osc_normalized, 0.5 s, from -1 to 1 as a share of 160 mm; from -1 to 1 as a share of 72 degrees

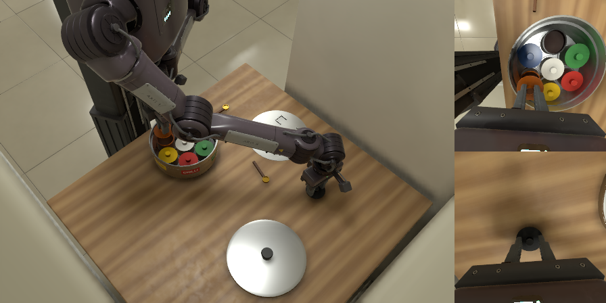R 580 -101 882, -1 0 -100, -60 -80 0, 34. L 98 -89 963, 0 0 -100, 84 -55 0, 15. Base. Camera 524 -770 2016, -17 52 -84, 95 31 0

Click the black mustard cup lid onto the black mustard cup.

[-0.001, 0.002, -0.003, 0.000, 0.000, 0.000, 0.39, 0.002, -0.002, -0.138, 0.000, 0.000, 0.000, 1.00, 0.000, 0.000, 0.000]
